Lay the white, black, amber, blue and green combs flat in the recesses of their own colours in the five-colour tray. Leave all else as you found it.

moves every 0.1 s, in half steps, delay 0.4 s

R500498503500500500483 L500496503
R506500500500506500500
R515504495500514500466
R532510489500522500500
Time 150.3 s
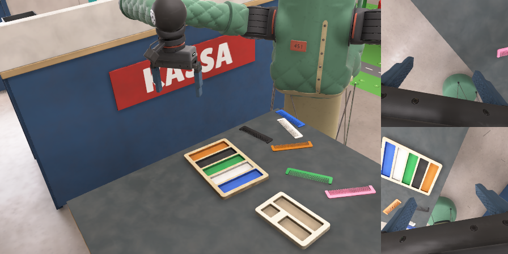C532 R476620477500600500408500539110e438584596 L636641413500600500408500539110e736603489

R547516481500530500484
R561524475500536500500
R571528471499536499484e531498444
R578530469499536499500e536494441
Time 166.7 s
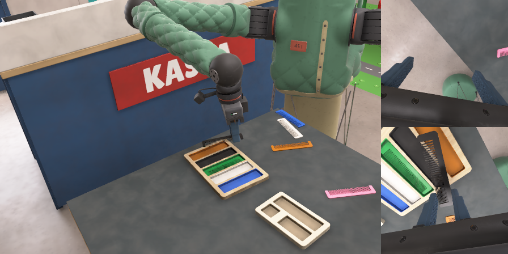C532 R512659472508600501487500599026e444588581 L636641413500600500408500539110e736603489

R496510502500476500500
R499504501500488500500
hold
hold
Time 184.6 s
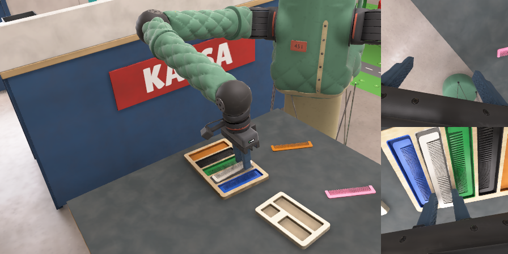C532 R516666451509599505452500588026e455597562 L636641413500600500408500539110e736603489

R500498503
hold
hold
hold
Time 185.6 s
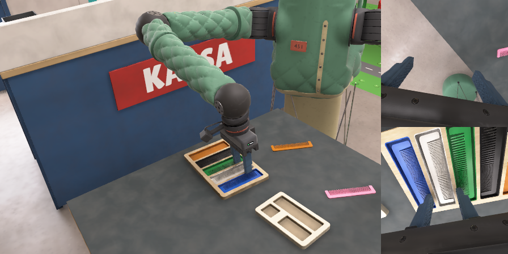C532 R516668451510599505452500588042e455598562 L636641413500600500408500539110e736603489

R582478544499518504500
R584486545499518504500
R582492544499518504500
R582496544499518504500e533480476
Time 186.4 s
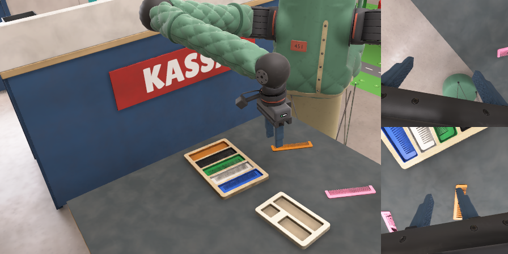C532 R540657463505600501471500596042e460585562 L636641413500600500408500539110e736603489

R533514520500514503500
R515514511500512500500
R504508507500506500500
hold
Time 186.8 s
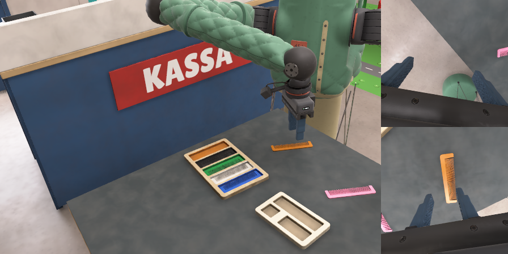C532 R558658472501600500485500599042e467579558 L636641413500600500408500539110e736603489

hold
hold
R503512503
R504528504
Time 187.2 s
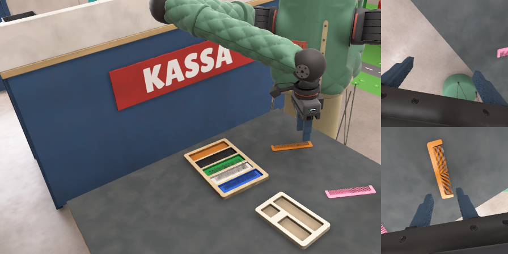C532 R563661475500600500494500600042e470578556 L636641413500600500408500539110e736603489

R504536504
R503532503
R502524504e509514484
R500518503e507512487
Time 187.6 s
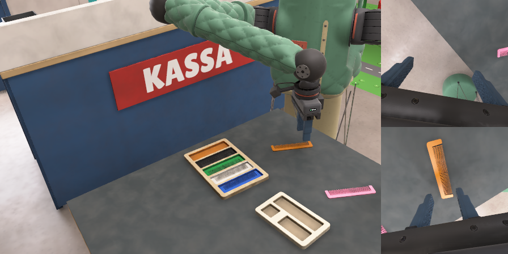C532 R563662475500600500494500600042e470578556 L636641413500600500408500539110e736603489

R500510503e504518487
R500508503e504518487
hold
hold
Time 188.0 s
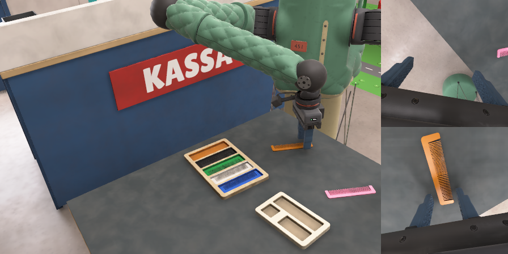C532 R564670475500600500494500600042e470581554 L636641413500600500408500539110e736603489

hold
R497502503500502500479
hold
R499502501500500500500
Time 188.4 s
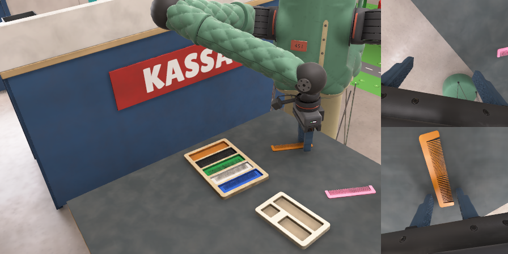C532 R565671475500600500494500600042e470582553 L636641413500600500408500539110e736603489

hold
hold
hold
hold
hold
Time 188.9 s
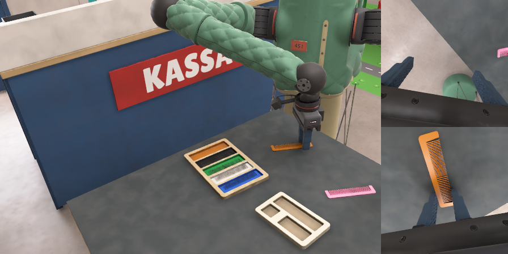C532 R564671475500600500494500600026e470582553 L636641413500600500408500539110e736603489

R497492503
R492480503500498500500
R477464504499494499500
R462456506500488497500
R437454506501486496500
R417458507501486496500e452510543
R405466507501484496500e451512547
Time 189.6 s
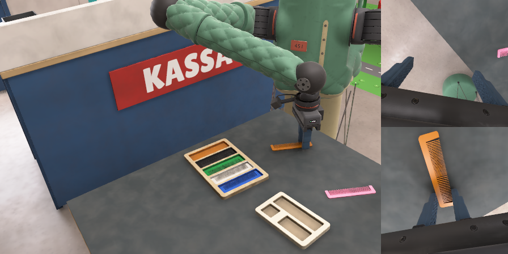C532 R564670475500600500494500600026e470581554 L636642413500600500408500539110e736603489

R403474508500484497500
R400482508500484497500
R400488508500484497500
R397494508503484497500e459526541
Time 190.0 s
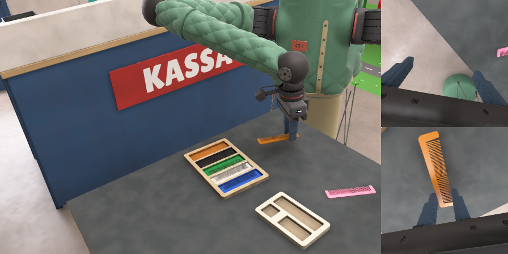C532 R554662476502600500486500599026e461581563 L636641413500600500408500539110e736603489

R401498509503484497500
R404504509500484497500
R405512507500484497500
R422520507503484497500
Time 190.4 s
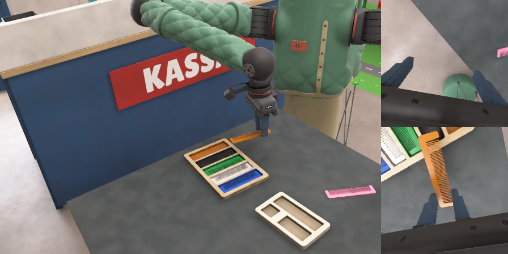C532 R533658477505600501474500597026e449585575 L636641413500600500408500539110e736603489

R444522505503486497500e488524508
R470520505501488499500e496520496
R487516505500490500500e498516493
hold
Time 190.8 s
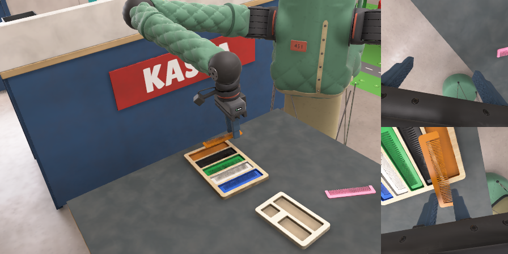C532 R510659478508600503462500592026e441591585 L636641413500600500408500539110e736603489

R499500501
hold
hold
R497506503
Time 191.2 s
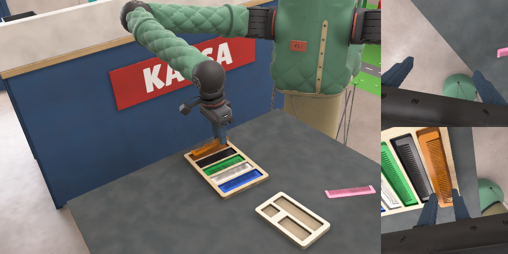C532 R503663479509599505454500589026e438594587 L636641413500600500408500539110e736603489

R496514502
R494516500
R494510500499500499516
R496504502
hold
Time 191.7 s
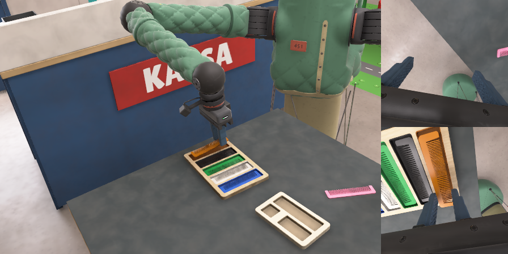C532 R502664479509600505453500588026e438594587 L636641413500600500408500539110e736603489

R500498503
hold
hold
R500486503500500500517
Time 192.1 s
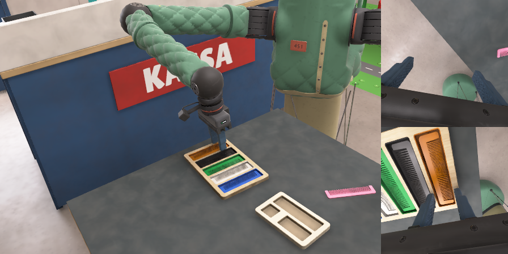C532 R501668478509599505453500588043e437596587 L636641413500600500408500539110e736603489

R500474503500500500534
R502458504499500504500
R503446506497500506516
R506430505497500506500e514468494
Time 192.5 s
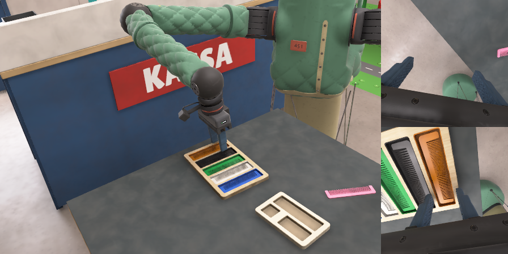C532 R501668478509599505453500588052e437596587 L636641413500600500408500539110e736603489

R509426508497500506517e515464495
R512424508496500507500
R510434510496500507500
R509450508497500506500
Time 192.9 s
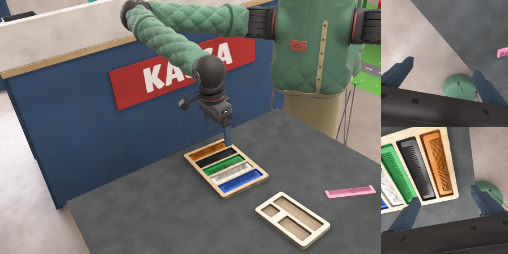C532 R502659479506600503453500588093e438593588 L636641413500600500408500539110e736603489

R506462505496500504500
R504478504
hold
hold
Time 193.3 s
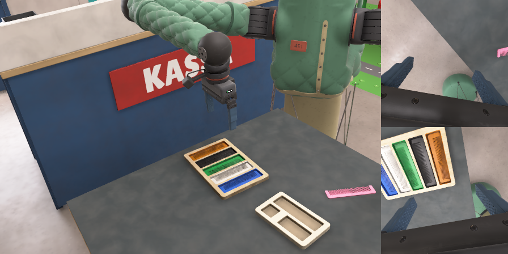C532 R504644480502600501453500588110e440585590 L636641413500600500408500539110e736603489

R497498503
hold
hold
hold
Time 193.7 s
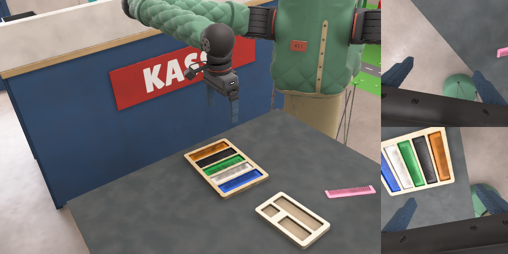C532 R505641480500600500453500588110e441583590 L636641413500600500408500539110e736603489

hold
hold
hold
hold
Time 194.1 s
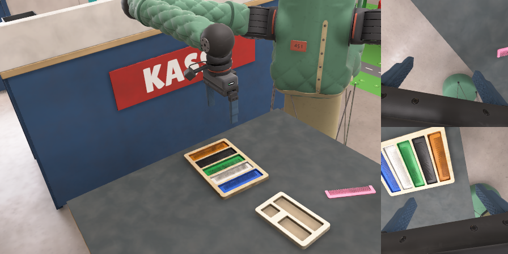C532 R505641480500600500453500588110e441583590 L636641413500600500408500539110e736603489

hold
hold
hold
hold
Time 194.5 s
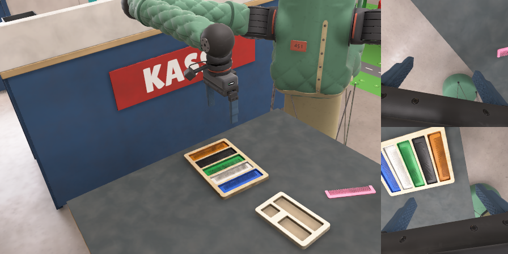C532 R505641480500600500453500588110e441583590 L636641413500600500408500539110e736603489

done
